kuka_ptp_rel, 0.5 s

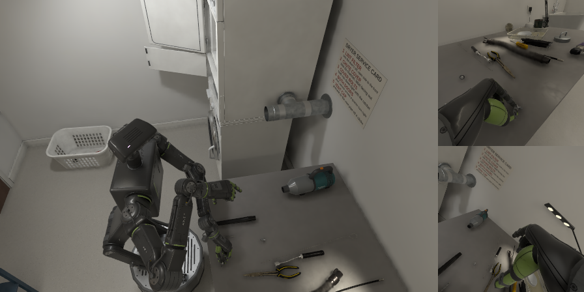R joints 114 61 -67 126 82 -85 53, 419 -187 505, 30 7 -95, 92 25 30, 68, tips 15 -10 124, 15 103 125, 6 43 74, -10 40 66, -22 39 59. L joints 45 -7 -88 74 11 -48 95, 391 -264 28, -12 -51 -85, -97 23 0, 0, tips 15 -35 125, 16 -56 126, 6 -44 71, -10 -40 63, -21 -40 57. Torso joints 446. Base. Camera 373 -818 1492, 2 68 -73, 100 -5 -2

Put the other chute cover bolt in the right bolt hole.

R: PTP_REL {A1 -2.72, A2 0.01, A3 -2.59, A4 3.31, A5 -6.55, A6 0.37, A7 8.51}
R: GRIP(31.8)
R: SET_thumb({thumb_x 0.2, thumb_y 17.3, thumb_z 0.4})
R: SET_index({index_x -0.1, index_y -16.6, index_z 0.6})
L: PTP_REL {A1 7.90, A2 4.98, A3 1.95, A4 15.83, A5 6.11, A6 -12.27, A7 0.25}
L: SET_thumb({thumb_x 0.1, thumb_y 1.4, thumb_z 0.9})
L: SET_index({index_x 0.0, index_y -0.8, index_z 0.1})
L: SET_middle({middle_x 0.0, middle_y -0.1, middle_z -2.6})
L: SET_ring({ring_x 0.0, ring_y -0.7, ring_z -1.4})
L: SET_little({little_x -0.5, little_y 0.2, little_z -1.5})
